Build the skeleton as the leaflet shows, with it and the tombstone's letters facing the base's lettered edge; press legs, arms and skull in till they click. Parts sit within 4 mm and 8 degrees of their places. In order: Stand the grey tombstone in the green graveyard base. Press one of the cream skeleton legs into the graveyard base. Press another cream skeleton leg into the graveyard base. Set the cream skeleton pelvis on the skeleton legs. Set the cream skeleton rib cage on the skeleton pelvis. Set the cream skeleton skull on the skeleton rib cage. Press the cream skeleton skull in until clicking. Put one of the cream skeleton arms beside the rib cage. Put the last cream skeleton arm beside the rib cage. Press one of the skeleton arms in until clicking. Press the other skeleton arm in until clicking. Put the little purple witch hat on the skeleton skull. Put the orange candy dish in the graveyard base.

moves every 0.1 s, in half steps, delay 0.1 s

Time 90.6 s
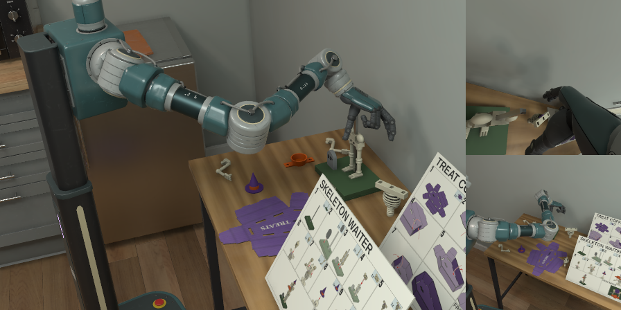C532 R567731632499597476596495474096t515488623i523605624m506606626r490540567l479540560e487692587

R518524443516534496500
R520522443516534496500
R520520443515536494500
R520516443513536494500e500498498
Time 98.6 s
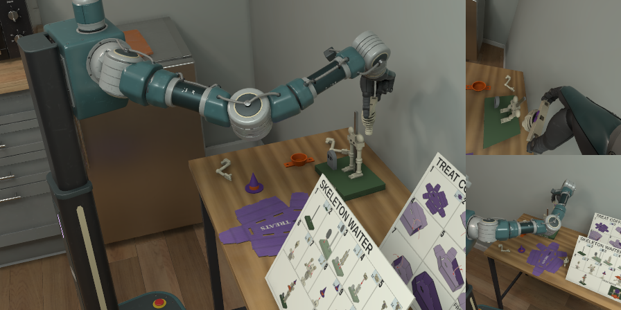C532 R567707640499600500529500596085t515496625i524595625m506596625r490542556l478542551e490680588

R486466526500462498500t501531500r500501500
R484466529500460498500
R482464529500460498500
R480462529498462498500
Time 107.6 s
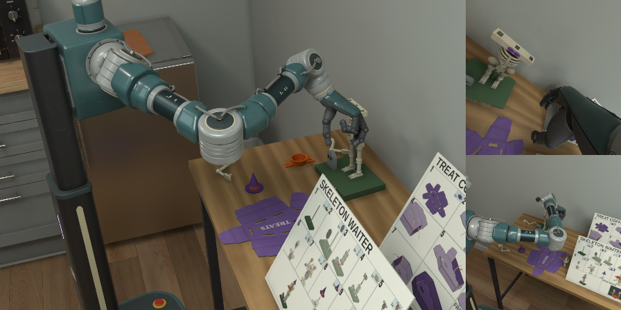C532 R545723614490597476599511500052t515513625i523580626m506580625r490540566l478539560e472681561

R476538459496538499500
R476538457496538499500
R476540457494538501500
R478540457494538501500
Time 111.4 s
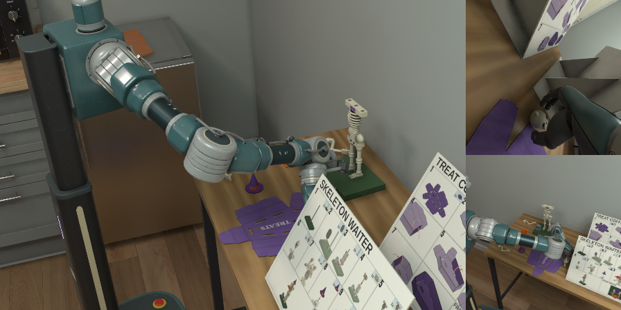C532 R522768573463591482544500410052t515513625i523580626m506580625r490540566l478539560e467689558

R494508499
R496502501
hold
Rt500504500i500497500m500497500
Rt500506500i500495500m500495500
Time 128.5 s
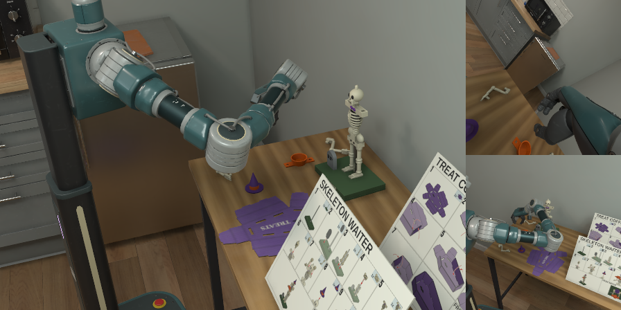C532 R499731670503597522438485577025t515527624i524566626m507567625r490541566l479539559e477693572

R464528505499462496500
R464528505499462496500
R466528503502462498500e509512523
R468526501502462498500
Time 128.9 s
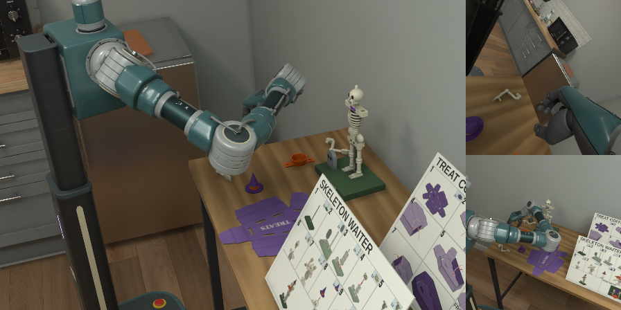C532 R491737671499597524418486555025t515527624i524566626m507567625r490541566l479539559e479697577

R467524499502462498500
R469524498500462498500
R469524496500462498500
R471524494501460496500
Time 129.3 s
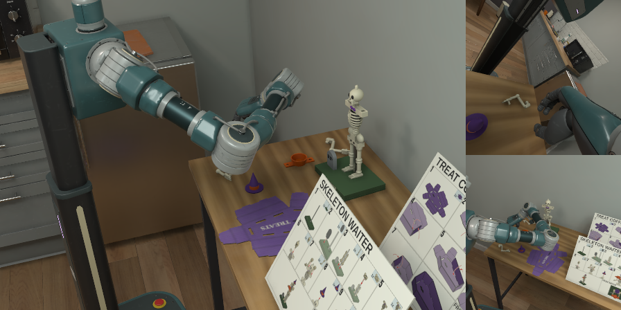C532 R485742670494597524405486530025t515527624i524566626m507567625r490541566l479539559e480700582

R473524492502460498500
R473524494502462498500
R473524494502462498500
R473522494502462498500
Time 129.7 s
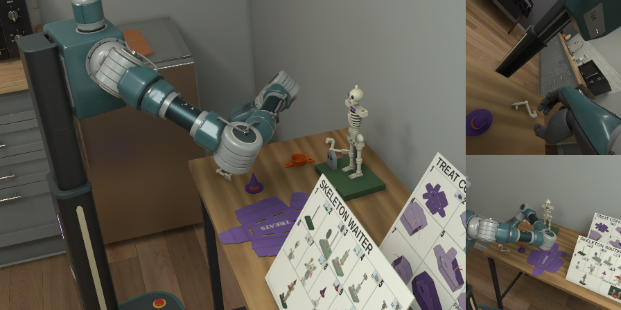C532 R479748668489597523401488501025t515527624i524566626m507567625r490541566l479539559e481703586

R473522492502462498500
R473522492502462498500
R473524494502462498500
R475522495500464498500
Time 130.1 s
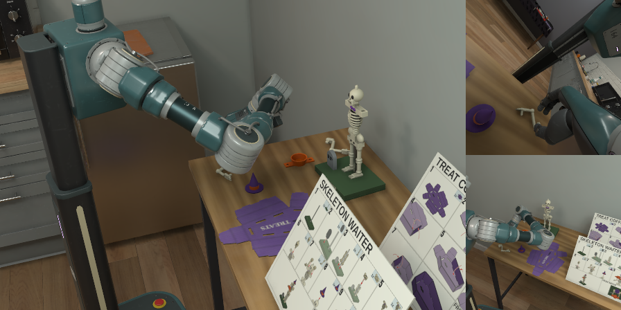C532 R474753666484596521404490473025t515527624i524566626m507567625r490541566l479539559e481706591

R483512496500478498500
hold
hold
hold
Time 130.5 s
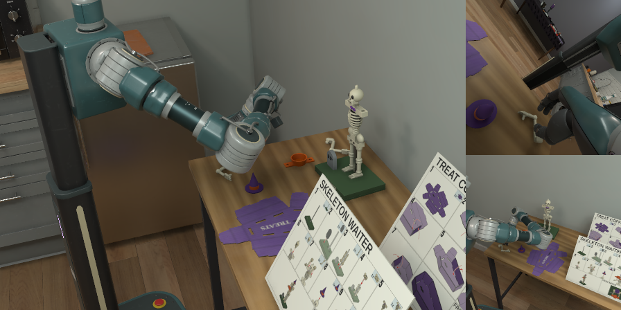C532 R471755666482597519409491460025t515527624i524566626m507567625r490541566l479539559e482707592

R486510498500486498500e505498507
R477518497502470498500e510492515
R475522497502468498500e512488516
R481522497502476498500e508494513
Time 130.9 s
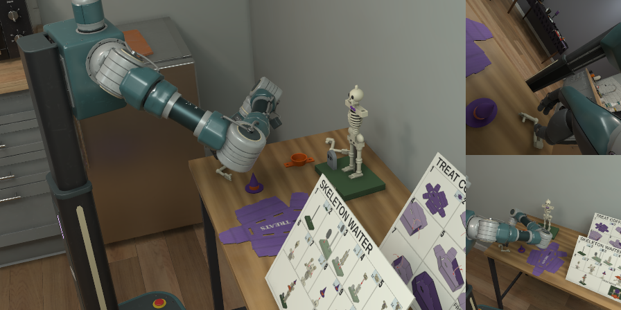C532 R468758665481597517415492448025t515527624i524566626m507567625r490541566l479539559e483705595

R486524498500486500500
R488524502500494500500
R492518503
R494512503
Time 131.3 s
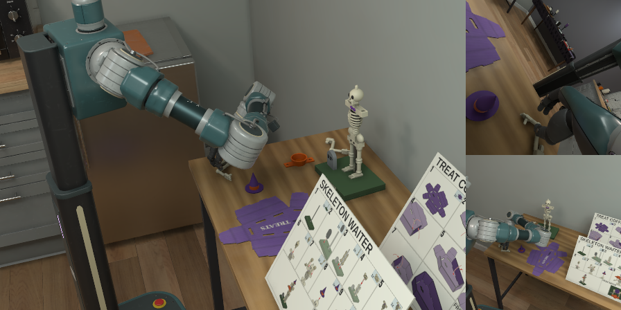C532 R466763665479597516420493440025t515527624i524566626m507567625r490541566l479539559e483707597

R496506503
hold
hold
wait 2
R496510503
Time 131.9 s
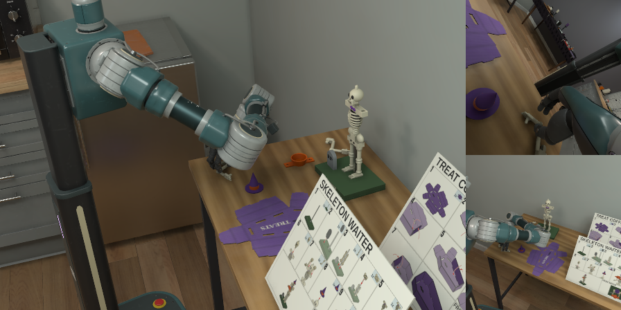C532 R466764665479597516420493441025t515527624i524566626m507567625r490541566l479539559e483707597

R494520503
R492524503
R492522503
R495518505
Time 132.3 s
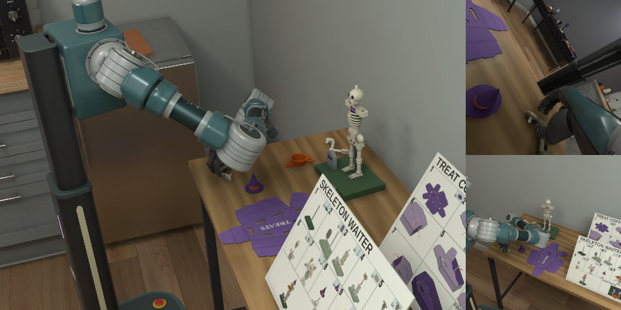C532 R465769665479597516420493441025t515527624i524566626m507567625r490541566l479539559e482709598

R495516505
hold
hold
Rt500504500i500494499m500496500
hold
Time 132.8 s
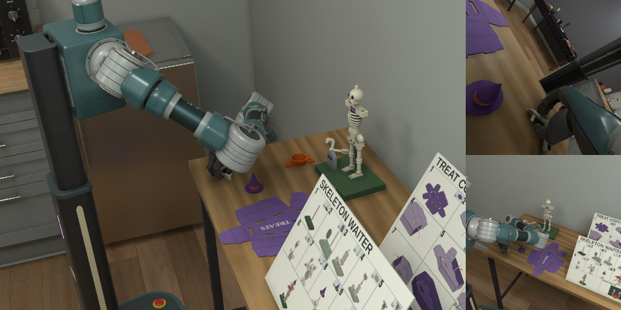C532 R464771666480597516420493441025t515527624i524566626m507567625r490541566l479539559e482710598

Ri500494500m500495500
Rt500504500i500496500m500495500
R496502499500500500500i500496500m500495500
R498502500t500503500i500495500m500495500
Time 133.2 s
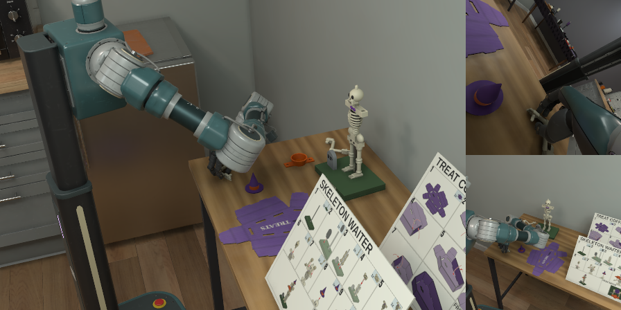C532 R464771666480597516420493441014t515531624i524559625m507560625r490541566l479539559e482710598

Rt500504500i500495500m500495500
Ri499494500m500495500
Rt500504500i499493499m500495500
Rt501500500i499496499m500499500
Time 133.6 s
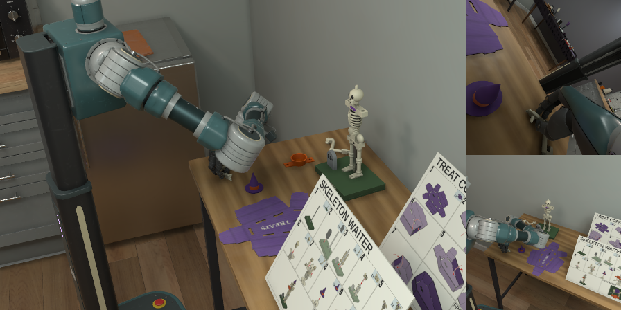C532 R464770666479597516420493441006t515534624i524557626m507555625r490541566l479539559e482710598

Rt501505498i499496498m499498498r500500499l500500499
Rt501510496i499495497m499497497r500500497l500500498
Rt501513496i499493497m499495497l501500497
Rr500500497
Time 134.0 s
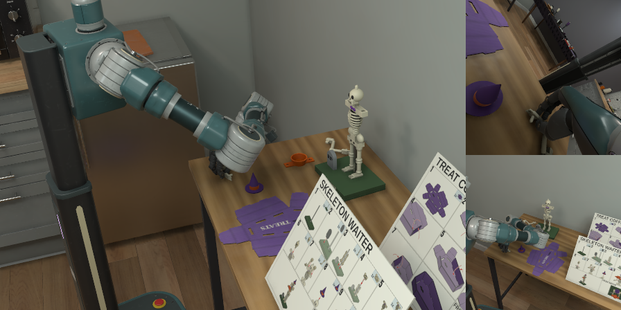C532 R464770666479597516420493441004t515536623i524555625m506554624r490541564l479539558e482710598

Ri498493498r500500497l501501497
Rt501510497
Rr500500497l500500498
Rr500500497l500500498
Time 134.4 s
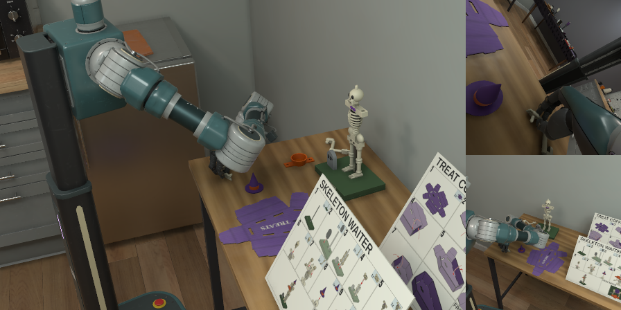C532 R464770666480597516420493441003t514536624i524555626m506554624r490540561l479540555e482710598

hold
Rr500501497l500501498
hold
R498488500500502498500
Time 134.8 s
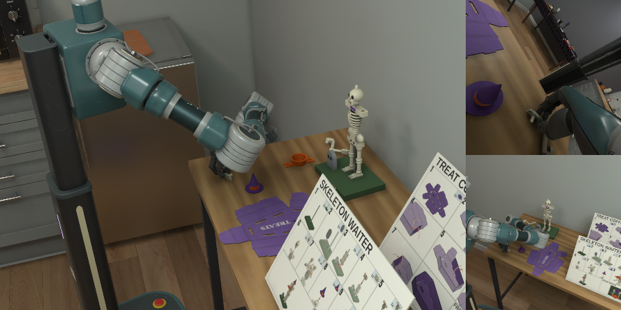C532 R464770666480597516420493441003t514536624i524555626m506554624r490541557l479540552e482710598

R500462500r499501499l500501499
R510448497499508492500t501509497m500497499
R523452491494518483500t501507498i499495498m500498500r500501499l500501499
R532462485491524477500r500501499
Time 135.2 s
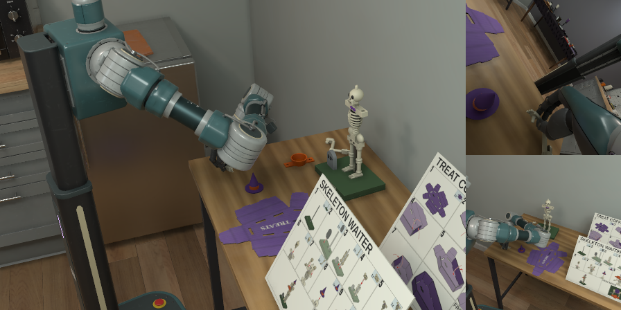C532 R467762665487598515416497446003t514536624i524555626m506553625r490542556l478541551e483706595

R537468487490526475500m500497499
R537472489490526473500
R535474487490526473500
R537474487490526473500
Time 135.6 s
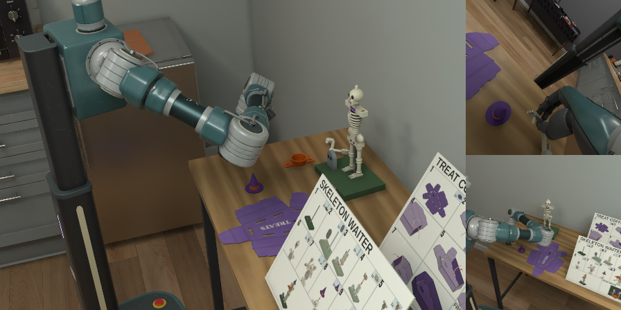C532 R477756662508599508408511463003t514536624i524554625m506553625r490542556l478542551e484701591

R537474487490526475500
R537474489490526475500
R537474489490526473500
R537474489490526473500
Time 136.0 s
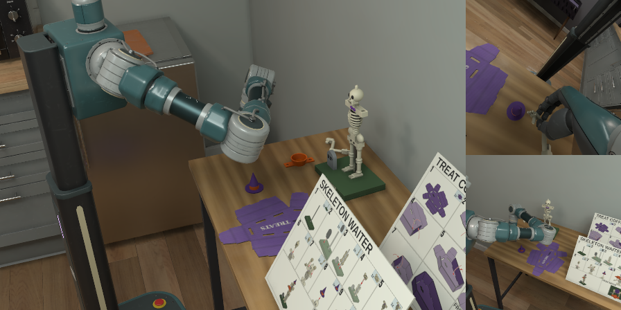C532 R486750658528596498406527480003t514536624i524554625m506553625r490542556l478542551e485697589

R537474487490526473500
R537476487490526473500
R537478487490526473500
R537480487490526475500e506482499
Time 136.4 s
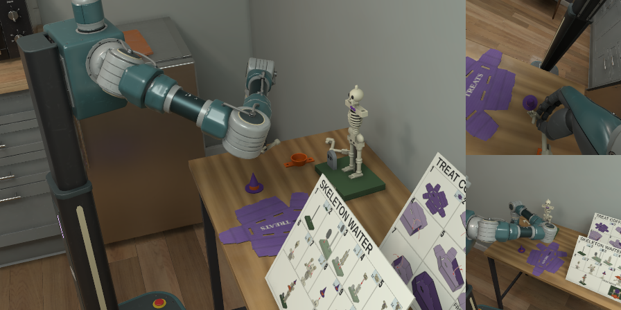C532 R495745655544588484410544496003t514536624i524554625m506553625r490542556l478542551e486694588

R538484486488526475500e508480501
R538486486488524473500e507488503
R538490484488524471500
R538494483488524471500
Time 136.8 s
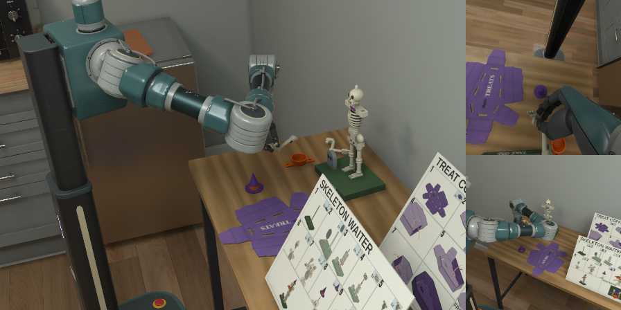C532 R504742651556576467421561507003t514536624i524554625m506553625r490542556l478542551e488691589

R540498482488524473500
R540498482488522473500e505490505
R542496484488522471500e509478507
R544490486490522471500e509480509
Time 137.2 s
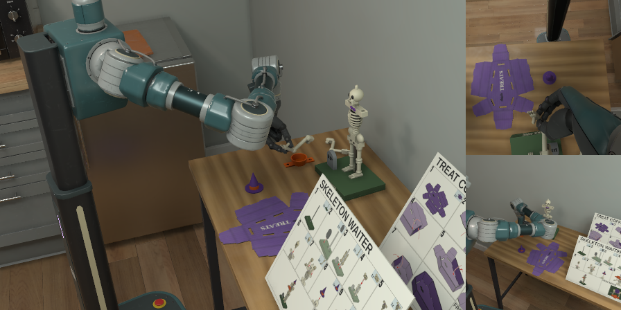C532 R514741646562561451437576514003t514536624i524554625m506553625r490542556l478542551e489688591

R549482487490522471500e510484515
R553474488488520469500
R559464492488520469500e513476522
R564454495490518469500t502508498m500496498r500501500e516466524
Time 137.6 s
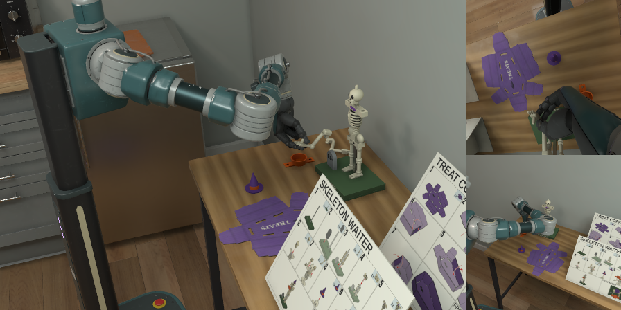C532 R526735643565542436457589515003t514536624i524554625m506553625r490542556l478542551e492685595

R568444496490518469500e516466530
R570440498490516469500t503509498
R571436500490516469500t503510497
R563446501490514471500t502511496i499494498m499495497
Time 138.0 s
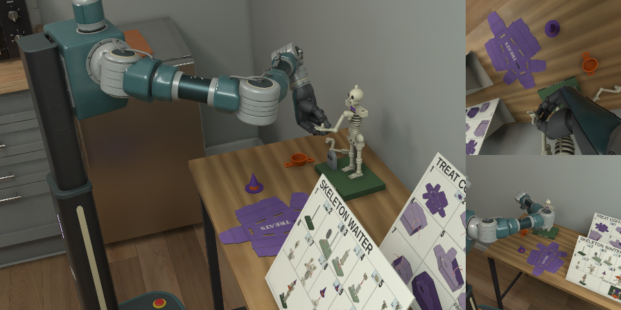C532 R542722642563522426480597512002t514537624i524554625m506553625r490543556l478542551e495678601

R549466501493510477500t502511496
R532488499496506484500
R516508500497504490500
R504516501
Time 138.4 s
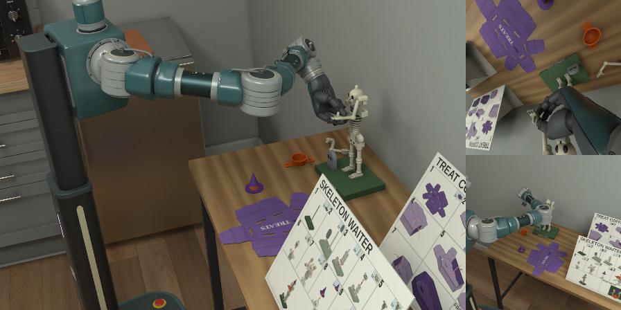C532 R551718642560511421493599509002t514537624i524555626m506553625r490543556l478542551e496677606

R498516502t502507498i499495498m500497498
R496508501m500497499
hold
hold
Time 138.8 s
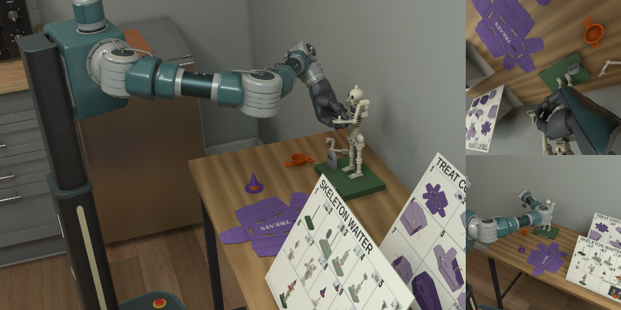C532 R551721642560511421494599509002t514537624i524554625m506553625r490543556l478542551e496678606

hold
hold
hold
R496500499506494499500
R496500499510490497500
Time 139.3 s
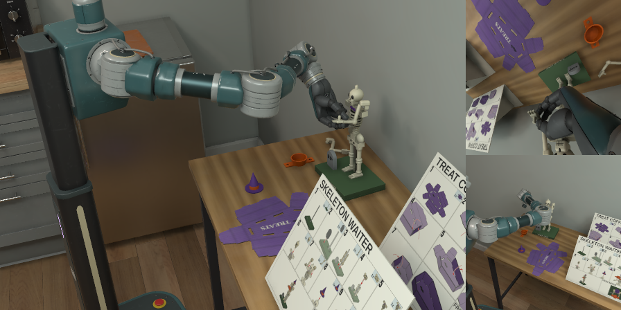C532 R551721642562512422494599510002t514537624i524554625m506553625r490543556l478542551e495678605

R494500499514488496500
R494500499514488496500
R494502499514486498500
R494502499512486498500
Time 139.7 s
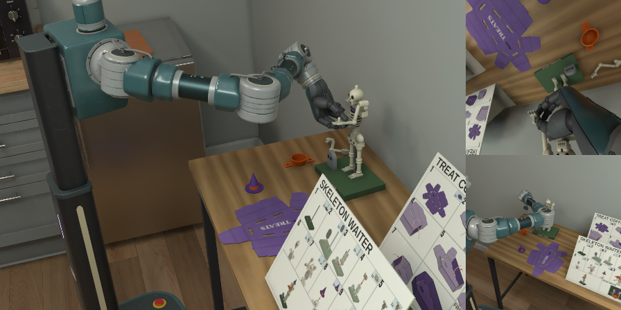C532 R550722642569518430495598519002t514537624i524554625m506553625r490543556l478542551e494678598

R494500499512488496500
R494500501512488496500
R496500501510490497500
R496500499508492499500
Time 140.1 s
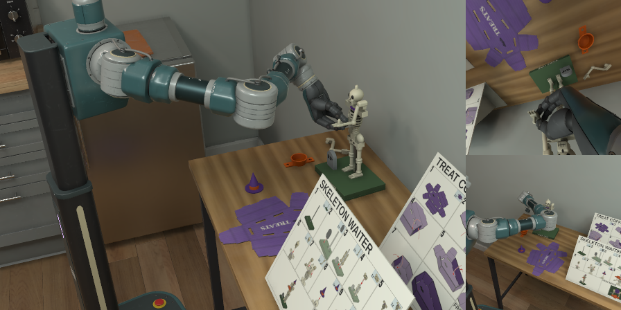C532 R550722642575522438495596527002t514537624i524554625m506553625r490543556l478542551e492678592

hold
R496498501502498500500
hold
hold
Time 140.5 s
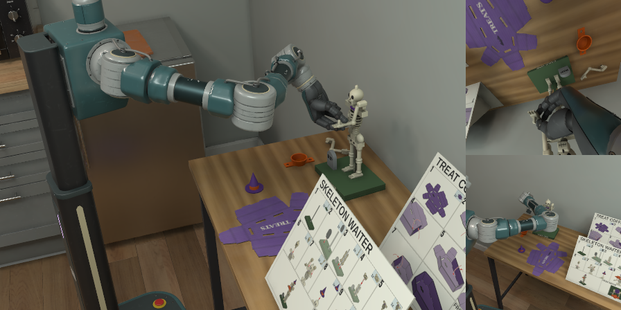C532 R550722642577523440494595529002t514537624i524554625m506553625r490543556l478542551e491678590

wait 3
R498504500500498498500
R498510498
R496512499
R496512501
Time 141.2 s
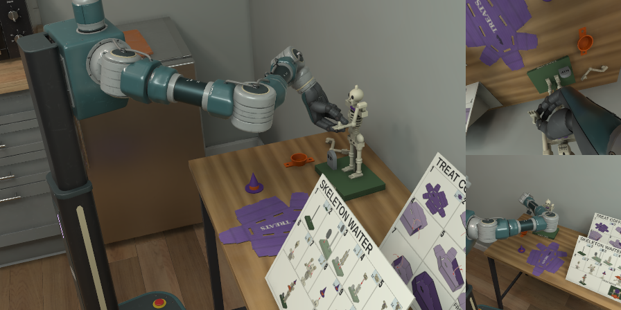C532 R550724642577522441495596529002t514537624i524554625m506553625r490543556l478542551e491679589

R496510503
R496510503
hold
R498500500
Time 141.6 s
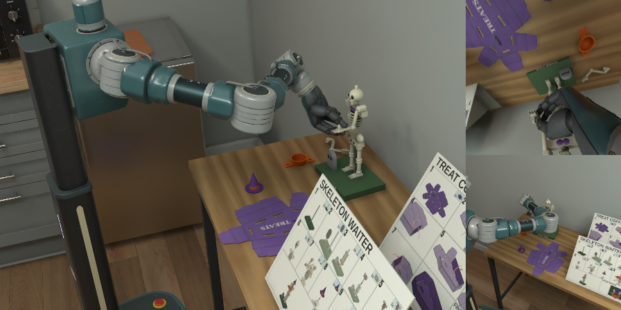C532 R550726642577522441495596529002t514537624i524555625m506553625r490543556l478542551e491680590

hold
hold
hold
Rt501504499i499497499m500498499
Rt501500500i500499500m500499500
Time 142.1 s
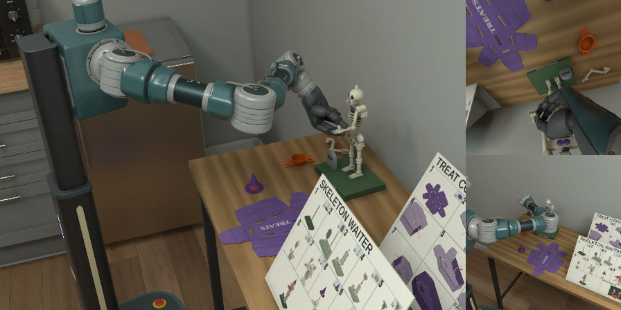C532 R550726642577522441495596529002t514537624i524555625m506553625r490543556l478542551e491680590

Rt500499500i500501500m500501500
Rt500498500i500502500m500502500
Rt500498500i500503500m500503500
Rt500497500i500503500m500504500
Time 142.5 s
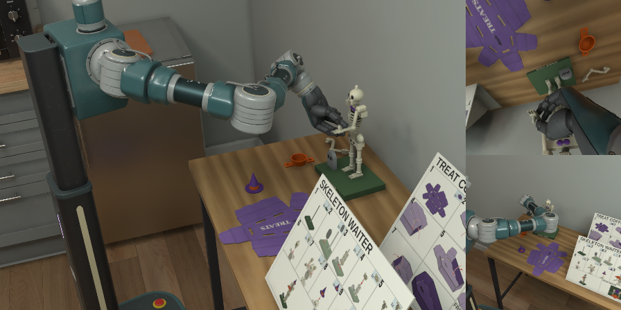C532 R550726642577522441495596529006t514534624i524557626m506555625r490543556l478542551e491680590

Rt500494500i500508500m500510500r500498503l500499503
Rt501495500r500499503
Rr500498506l501498506
Ri499502500
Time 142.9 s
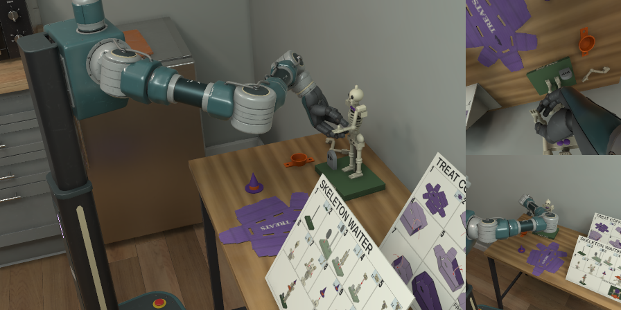C532 R550726642577522441495596529020t515529624i524564626m506564625r490542560l478540554e491680590

R487496508l500500503
R471492520r500500502l500500502
R454486531r500500502l500500502
R442480534r500500502
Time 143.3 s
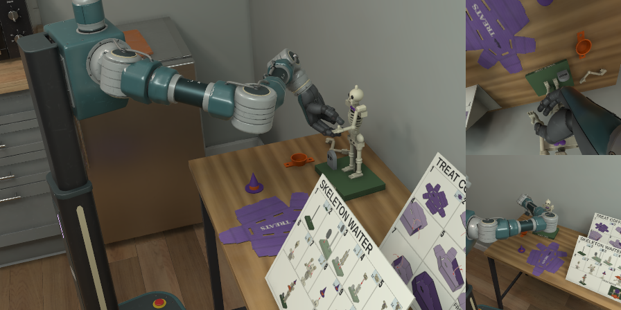C532 R545725645577522441494596529021t515529624i523565626m506565625r490541564l478539558e492680591

R443480528r500500502
R452482519
R463486509r500499501e503492504
R473490508
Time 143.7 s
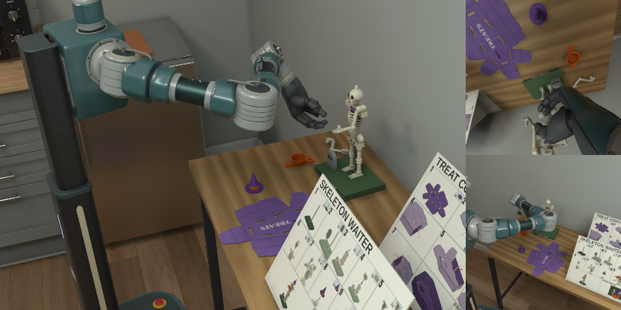C532 R535721650577522441495595529021t515529624i523565626m506565625r490541565l478539559e492679594

R480494505
R486494504
R490496503
hold
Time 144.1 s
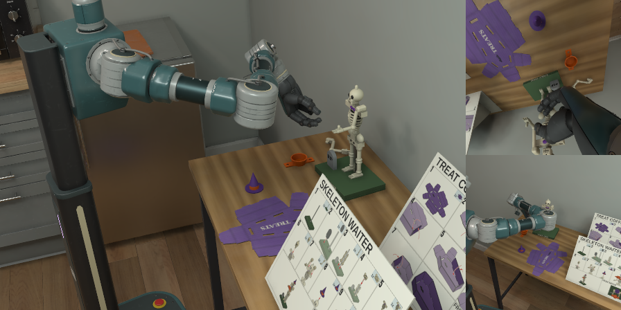C532 R532720650577522441495596529021t515529624i523565626m506565625r490540566l478539559e493679594

hold
hold
hold
R496498501
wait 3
R498494500
R498482500e499484496
R496466501e500468498
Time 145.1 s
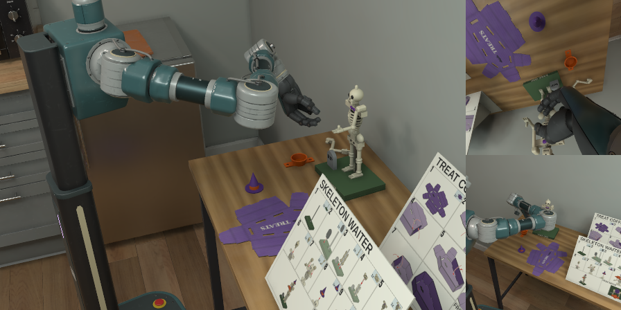C532 R532720650577522441494596529021t515529624i523565626m506565625r490540566l478539559e493678594

R496452503e500458498
R496450503e500456498
R498450500e499456496
R498458500e499460496
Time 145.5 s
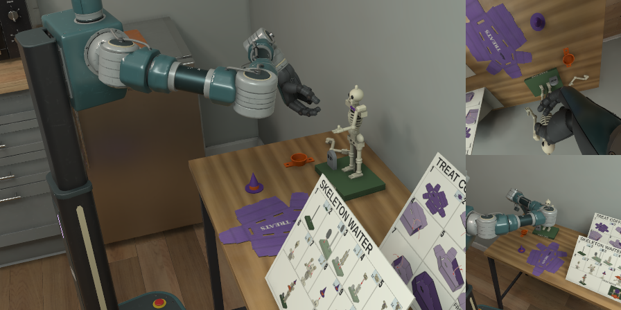C532 R532710650577522441495596529021t515529624i523565626m506565625r490540566l478539559e493668594

R498464500e500462498
R496464501e500464498
R496466503e500466498
R496478503e498472498
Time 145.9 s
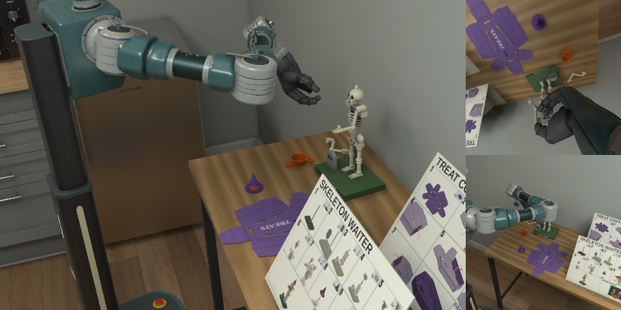C532 R532702650577522441495596529021t515529624i523565626m506565625r490540566l478539559e493660594

hold
hold
hold
hold
